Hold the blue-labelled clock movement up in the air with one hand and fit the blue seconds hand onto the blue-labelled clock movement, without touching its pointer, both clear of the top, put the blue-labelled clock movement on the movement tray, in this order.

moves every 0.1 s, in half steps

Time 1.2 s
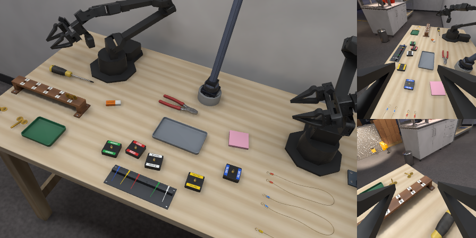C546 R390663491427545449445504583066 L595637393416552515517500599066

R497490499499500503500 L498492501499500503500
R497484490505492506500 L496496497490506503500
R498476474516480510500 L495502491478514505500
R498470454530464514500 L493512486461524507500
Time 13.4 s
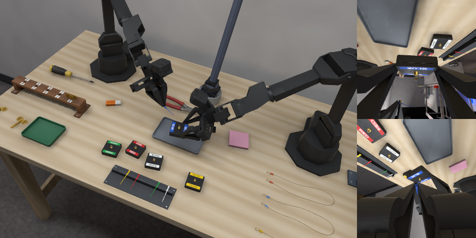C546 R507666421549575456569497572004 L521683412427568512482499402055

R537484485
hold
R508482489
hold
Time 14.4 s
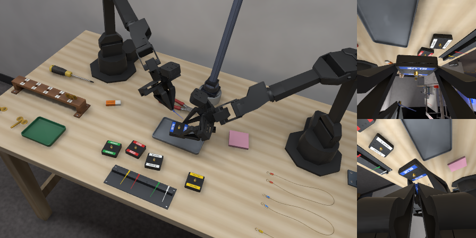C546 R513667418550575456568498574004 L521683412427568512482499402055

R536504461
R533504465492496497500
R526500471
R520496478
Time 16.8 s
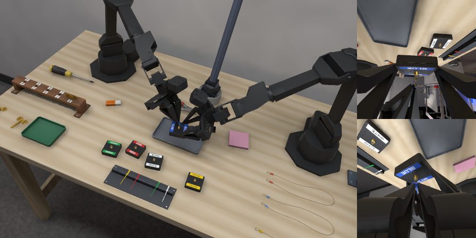C546 R518674411550575457566499575004 L521683412427568512482499402055

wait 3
R502474499495500498500
R502460499492500497500
R504456500
hold
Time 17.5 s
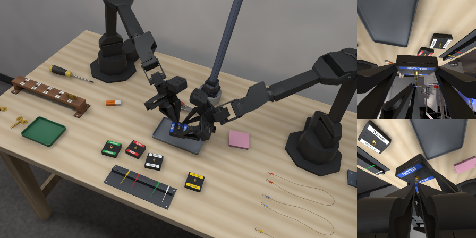C546 R518674411550575457566499575004 L521683412427568512482499402055

hold
R505454497490500494500
hold
hold
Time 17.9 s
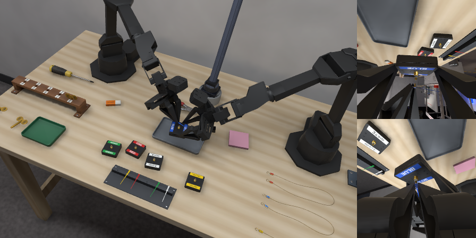C546 R518674411550575457566499575004 L521682412427568512482499402055

hold
hold
R502468495494500497500
R503480492496500497500
R503482492
hold
hold
R500482491
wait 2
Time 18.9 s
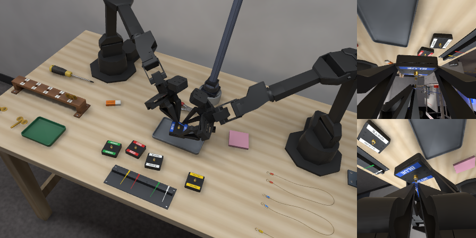C546 R518674411550575457566499575004 L521682412427568512482499402055

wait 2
R503488494
R503494496499500498500
R503496496
R503498496
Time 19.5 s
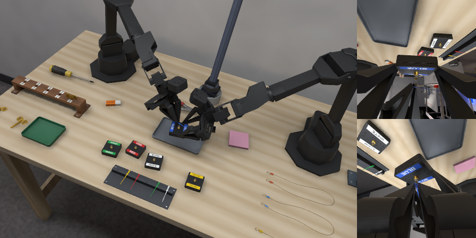C546 R518674411550575457566499575004 L521682412427567512482499402055

R503498496 L491476500499500507500
R503498496 L493468499
R504498498500500500500
R504496498 L493468504
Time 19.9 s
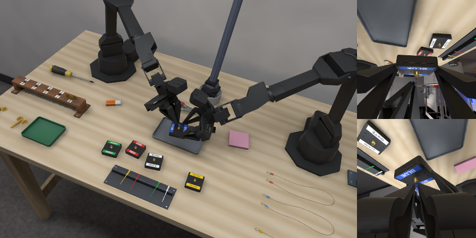C546 R518675411550575457566499575004 L521682412427568512482498402055

hold
R504490498497500499500
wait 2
R503486496 L491468500
R503482496496500497500 L493472499
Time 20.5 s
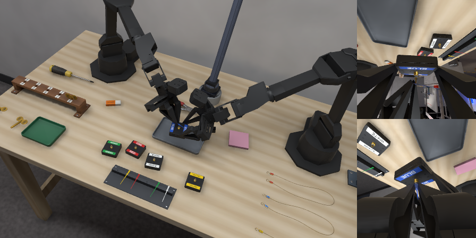C546 R518676411549576458566499575004 L521683412427568512482498402055

R503478496 L492474497499498507500
R501474497494500497511 L492476497
hold
R501472497
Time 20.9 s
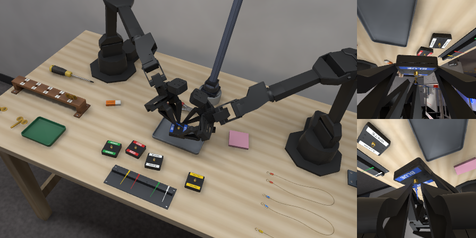C546 R518675411549576458566499575015 L520682412427567512483498402055

hold
R503474496
R506478495
R509480491
R512480489
R514480488
R514480488
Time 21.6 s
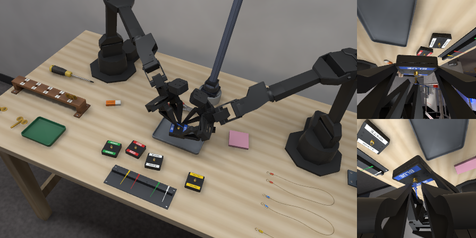C546 R519675410550576457566499575015 L520682412427567512483498402055

hold
R507482492496498497500
hold
hold
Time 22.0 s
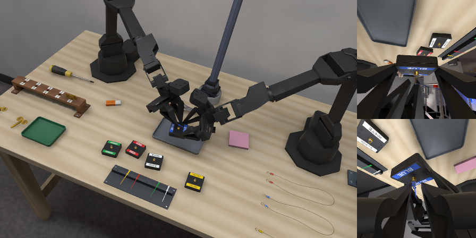C546 R520675410550576458565499576015 L520682412427567512483498402055

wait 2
R502482490
R501482488496502497500
R498482488
R497480486
hold
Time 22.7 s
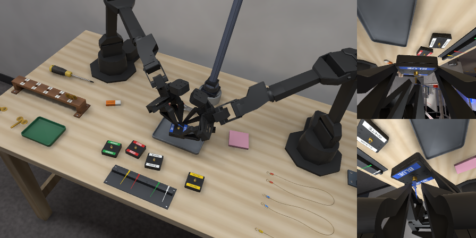C546 R520675409550575458566499575015 L520682412427567512483498402055

hold
hold
hold
hold
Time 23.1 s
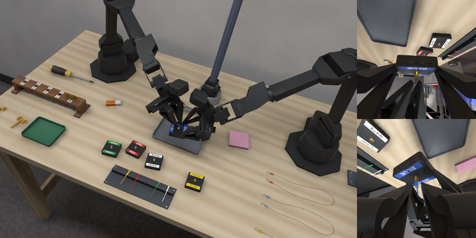C546 R519675409550575458566499575015 L520682412427567512483498402055

R503482494
hold
hold
hold
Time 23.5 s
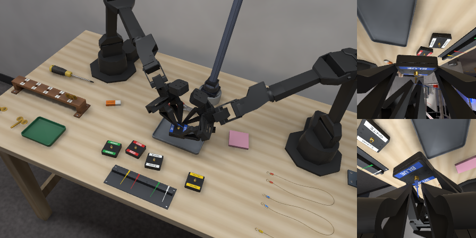C546 R519675409550575458566499575015 L520682412427567512483498402055

hold
hold
hold
R506482495
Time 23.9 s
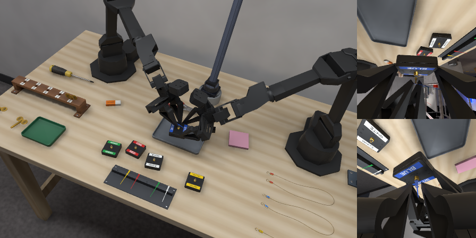C546 R519675409550575458566499575015 L520682412427567512483498402055

hold
hold
hold
hold
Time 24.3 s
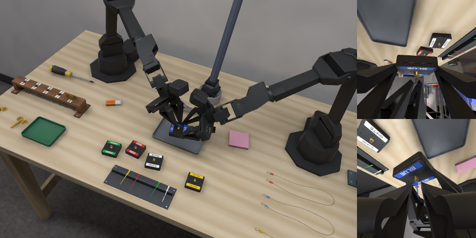C546 R519675409550576458566499575015 L520682412427567512483498402055

hold
hold
hold
hold
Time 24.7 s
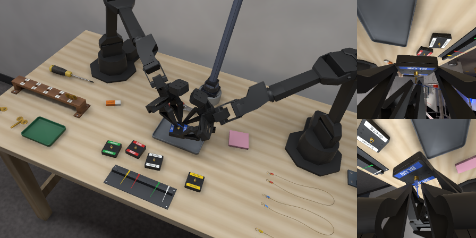C546 R519675409550576458566499575015 L520682412427567512483498402055

hold
hold
hold
hold
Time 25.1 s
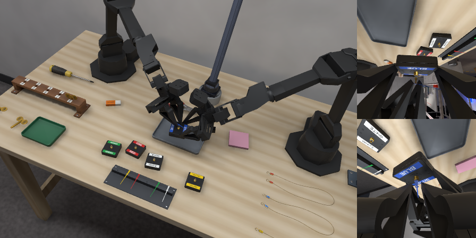C546 R519675409550576458566499575015 L520682412427567512483498402055

hold
R507482496
hold
R506482495
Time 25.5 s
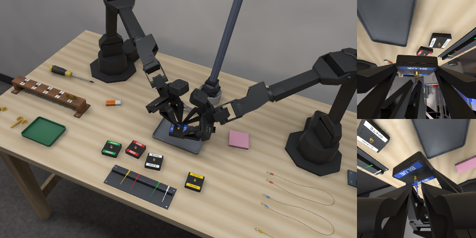C546 R519675409550576458566499575015 L520682412427567512483498402055

R503482494
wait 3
R501482493495500498485
hold
hold
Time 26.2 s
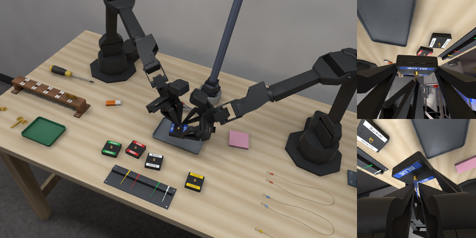C546 R520675409550576458566499575004 L520682412427567512483498402055

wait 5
R501486493 L493470499499500507500
R501488493 L491462500500500509500
R501492493496500497500 L491460500
R502496495499502498500
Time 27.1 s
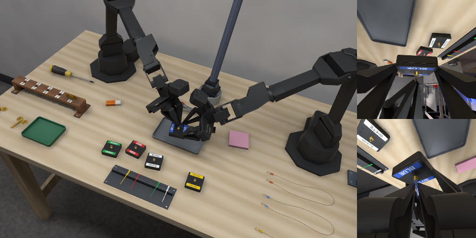C546 R520675409550575457566499575004 L520682411427567512483498401055

R502498495
R500502496
R500504496500500500500 L489460501498500510500
R500506496
R501508497501500502500
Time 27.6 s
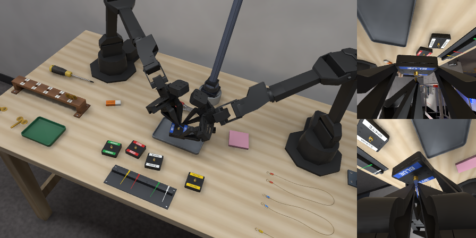C546 R520675408550575457566499575004 L521682411427567512483498401055

R501512497
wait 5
R500502500 L488462504
R500494500500500500500 L490466503500500509500
R500484500497498499500 L492472502499500507500
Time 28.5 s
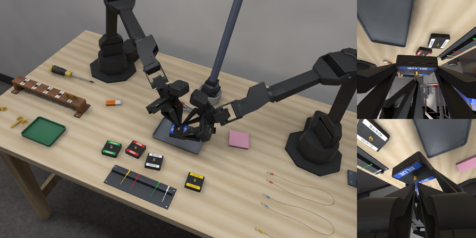C546 R520675408550575457566499575004 L521682411427567511483498402055

R502478499496498497512 L493476499501498506500
R502476499
R502476499496500497500
hold
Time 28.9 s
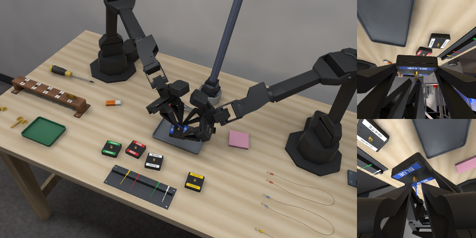C546 R520676409550575458566499575016 L521682411427567512483499401055

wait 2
R500474496
R496474493495502498500
hold
R496474493
R499474494
